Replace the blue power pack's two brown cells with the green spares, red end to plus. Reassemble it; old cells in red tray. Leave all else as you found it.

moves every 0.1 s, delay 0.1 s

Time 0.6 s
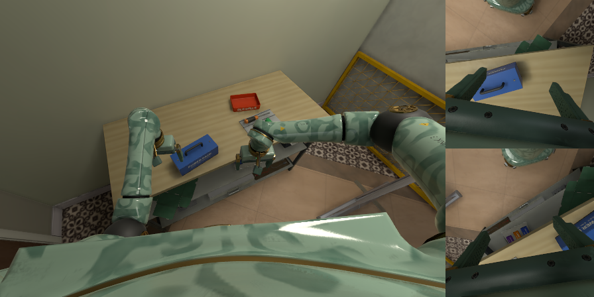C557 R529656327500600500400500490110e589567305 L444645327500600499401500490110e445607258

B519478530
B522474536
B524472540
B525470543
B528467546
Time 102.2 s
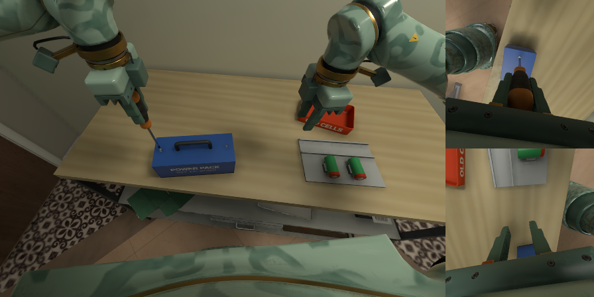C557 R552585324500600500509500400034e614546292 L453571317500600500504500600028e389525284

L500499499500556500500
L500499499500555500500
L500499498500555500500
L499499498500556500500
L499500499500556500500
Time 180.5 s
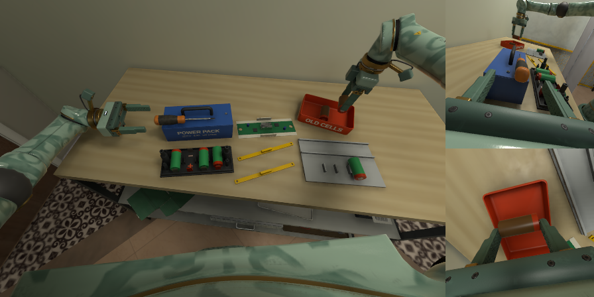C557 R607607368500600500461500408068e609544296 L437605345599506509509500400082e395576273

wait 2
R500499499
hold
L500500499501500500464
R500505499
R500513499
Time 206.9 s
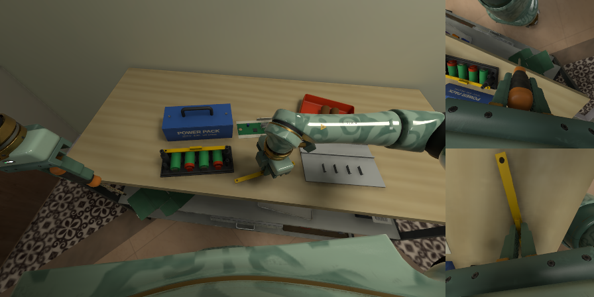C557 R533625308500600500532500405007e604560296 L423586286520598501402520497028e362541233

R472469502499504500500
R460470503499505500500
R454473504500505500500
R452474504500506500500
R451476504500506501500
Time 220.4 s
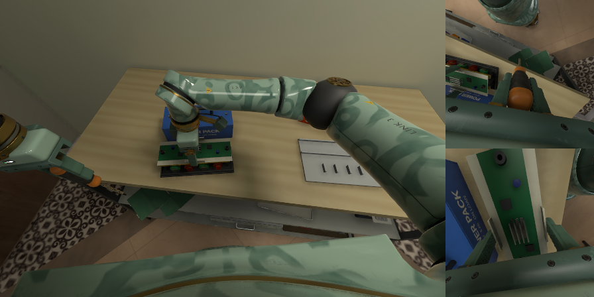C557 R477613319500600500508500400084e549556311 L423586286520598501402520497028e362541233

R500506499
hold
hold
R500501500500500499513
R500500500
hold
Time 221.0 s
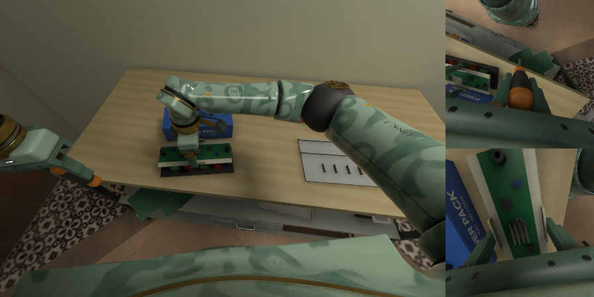C557 R477615319501600500508500400086e548558310 L423586286520598501402520497028e362541234

hold
hold
R501489499
R502477499
R508465500
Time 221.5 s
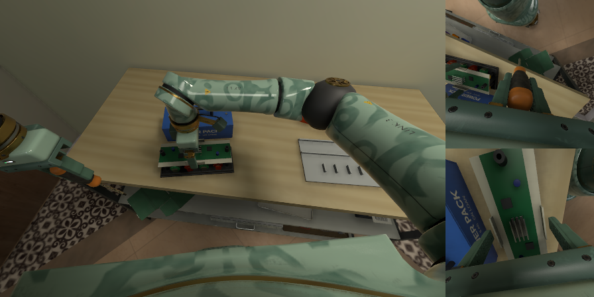C557 R477610319501600500508500400097e549555311 L423586286520598501402520497028e362541233

R515456501500500501500
R520453501
R520456501
R515467500
R511477500
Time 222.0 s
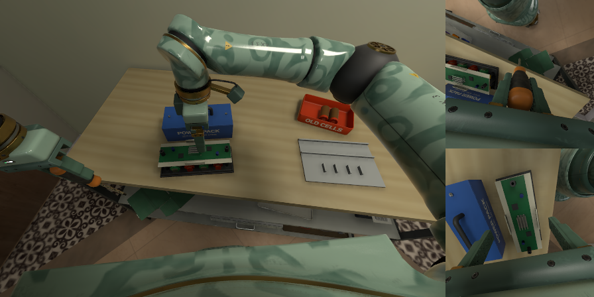C557 R486589319500600501508501400097e556543314 L423586286520598501402520497028e362541233

R505489500
R502497500
hold
hold
R500500511500500500460
R500501525500500500460
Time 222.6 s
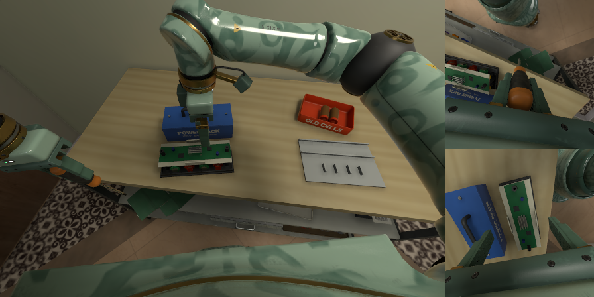C557 R488585320500600500508500400097e559539315 L423586286520598501402520497028e362541234

R499502540500500500469
R499502552
R500502556
R500502554
R500502541
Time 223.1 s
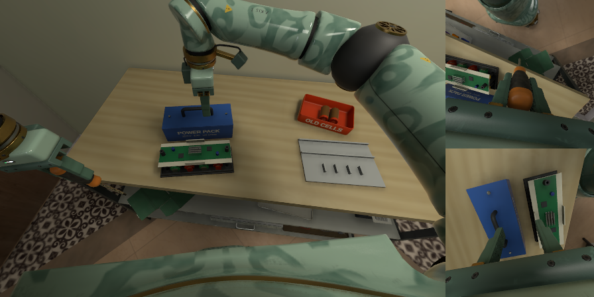C557 R487586345500600499508499400054e550536314 L423586286520598501402520497028e362541233

R500501527
R500500513
R500499504
hold
hold
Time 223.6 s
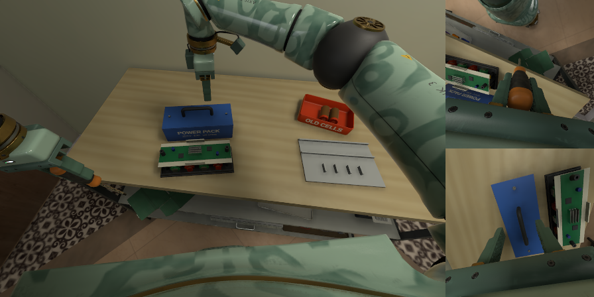C557 R487587355500600500508500400054e546535313 L423586286520598501402520497028e362541234

R495507499500500500484
R489515499
R483523498
R480529498
R482527498
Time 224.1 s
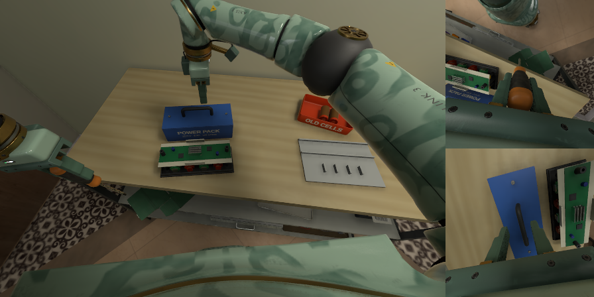C557 R481595355500600500508500400038e537540311 L423586286520598501402520497028e362541234

R487522498
R493517499
R498512499
R500507499
hold
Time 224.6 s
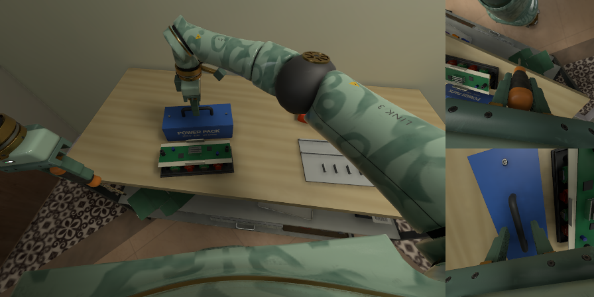C557 R476605354500600500508500400038e532544309 L423586286520598501402520497028e362541234

hold
hold
R500499500
R500499500500500500462
hold
hold
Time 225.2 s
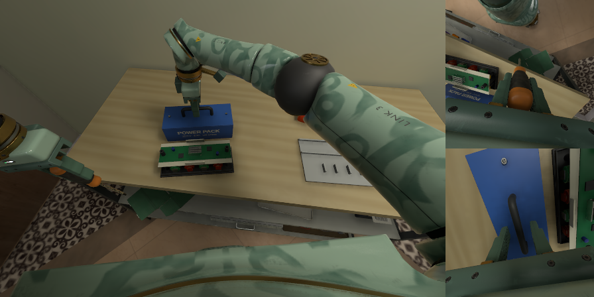C557 R476605355500600500508500400011e532545309 L423586286520598501402520497028e362541233

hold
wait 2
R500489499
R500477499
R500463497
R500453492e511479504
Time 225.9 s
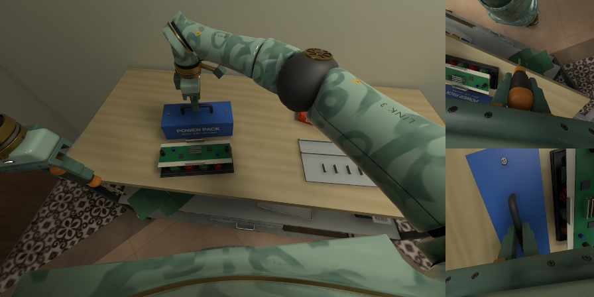C557 R476599354500600500508500400011e533540310 L423586286520598501402520497028e362541233

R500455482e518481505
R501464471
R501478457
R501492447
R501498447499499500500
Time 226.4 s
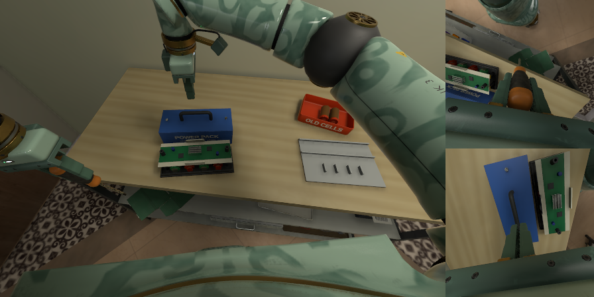C557 R476581342500600501508501400000e542533313 L423586286521598501402521497028e362541233

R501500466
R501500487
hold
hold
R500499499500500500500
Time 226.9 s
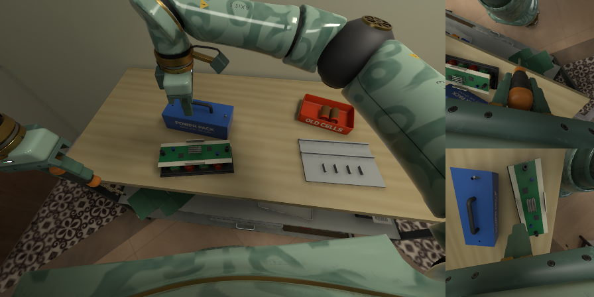C557 R477580327500600500509500400000e547535314 L423586286520598501402520497028e362541233

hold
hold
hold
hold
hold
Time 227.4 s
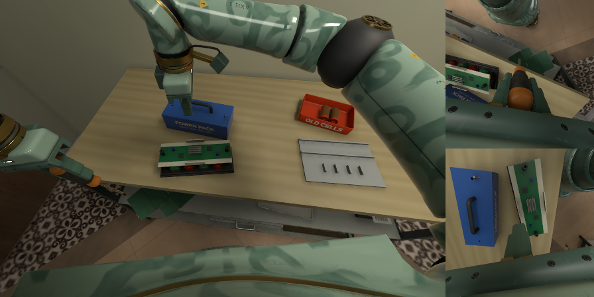C557 R477580327500600500509500400000e547534314 L423586286520598501402520497028e362541233

hold
R501500500
R502502502500497500524
R507506507500489500500
R514512514500479500500
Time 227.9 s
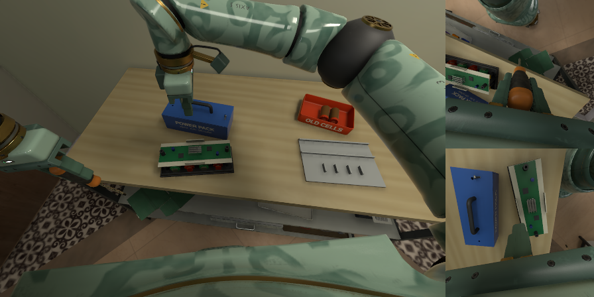C557 R477581328500600500511500401006e548535314 L423586286520598501402520497028e362541233

R521519522500466500500
R527525528500457500500
R530528532500452500500
R530529532500451500500
R529527531501452500500
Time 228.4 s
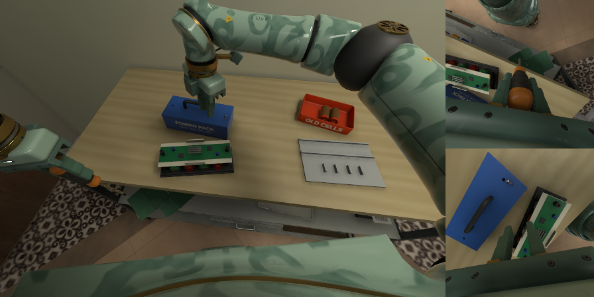C557 R489592341500600500570500429024e556537315 L423586286520598501402520497028e362541233

R525523527501458500500
R519517519500469500500
R512511512500480500500
R505504505501491500500
hold
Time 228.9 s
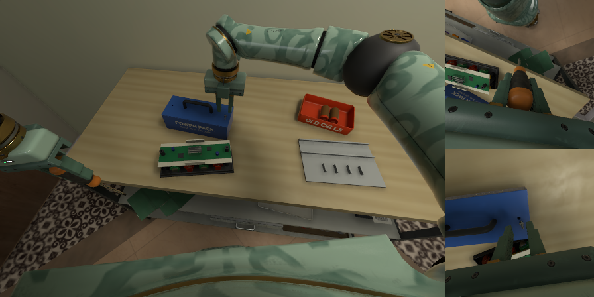C557 R501604354500600500600500490024e561539314 L423586286520598501402520497028e362541233

R500499500
hold
hold
R500506499500501500493
R500511498500502500500
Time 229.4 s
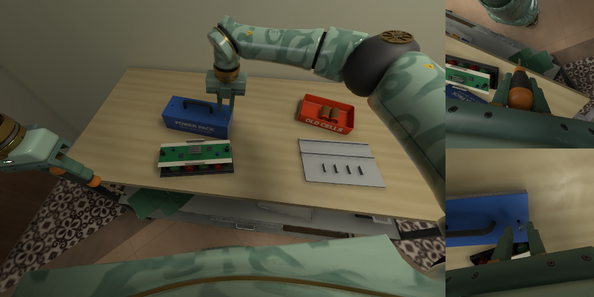C557 R501604354500600500600500491024e561539315 L423586286520598501402520497028e362541233

R501511499500502500500
R501509499
R500506500
R500505500
hold
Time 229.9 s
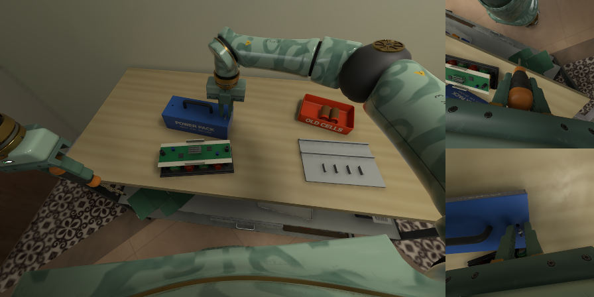C557 R501609354500600500599500489017e561543314 L423586286520598501402520497028e362541233

hold
hold
R500499499500500500483
hold
hold
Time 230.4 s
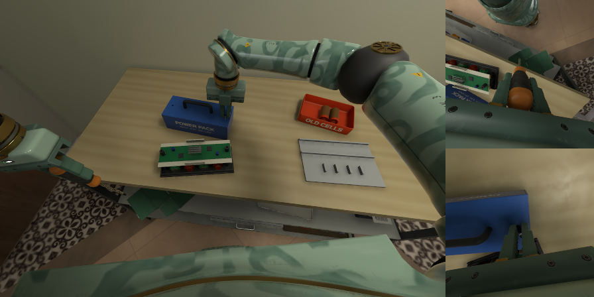C557 R501610354500600500599500489008e561543314 L423586286520598501402520497028e362541233

hold
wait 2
R500492500500499501500
R500486500500496503500
R500489500499486510500
R498496499499476517500
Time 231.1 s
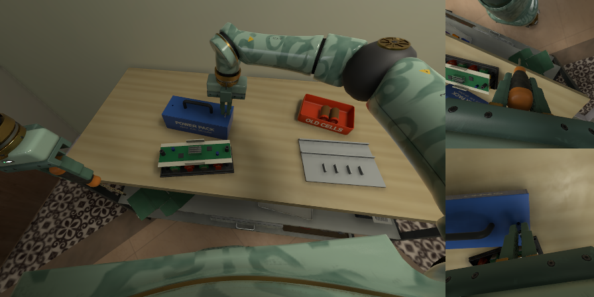C557 R501606354496600500600504495008e562542314 L423586286520598501402521497028e362541233

R498499500501470523500
R498499500504467526500
R498498500508467527500
R498498500511468528500
R499498500514469528500
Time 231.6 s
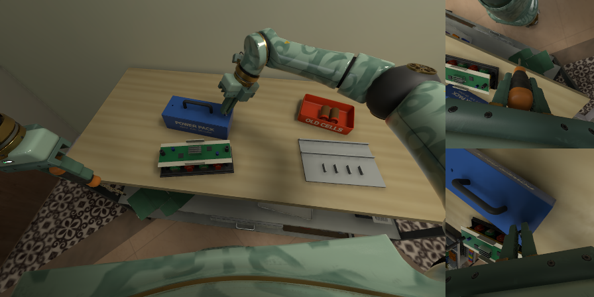C557 R499606354455589492575543551008e577550311 L423586286520598501402521497028e362541233

R499497500516471528500
R499496500519474529500
R500496500521476530500
R500496500523479529500
R500495500525482530500
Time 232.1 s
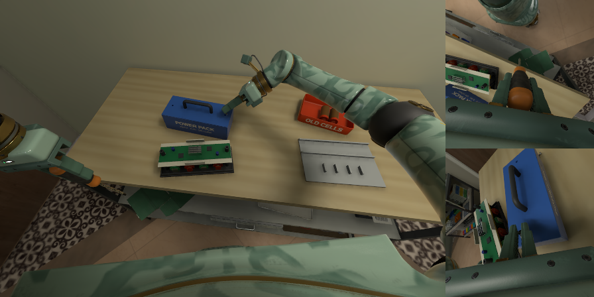C557 R499604354419557485513542590008e585564305 L423586286520598501402520497028e362541233

R500495499525485528500
R501496499523489525500
R501499500517493517500
R500503500510496510500
R500507499
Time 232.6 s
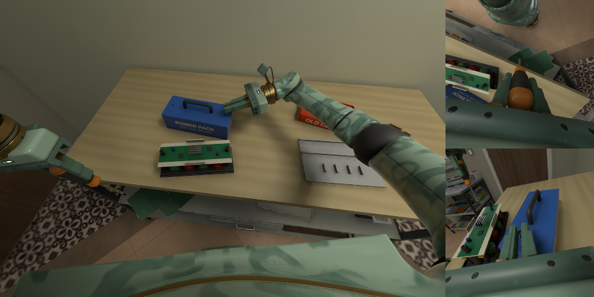C557 R500602355405525482482503598008e582575300 L423586286520598501402520497028e362541233

R499509499501500501500
R500505499
hold
hold
hold
R499500500
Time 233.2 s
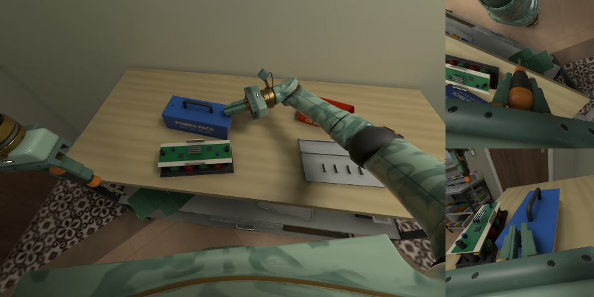C557 R500605354404523482482500598008e580576299 L423586286520598501402520497028e362541233

R499501500
R500502500
R500502500
R500502499
R500501499
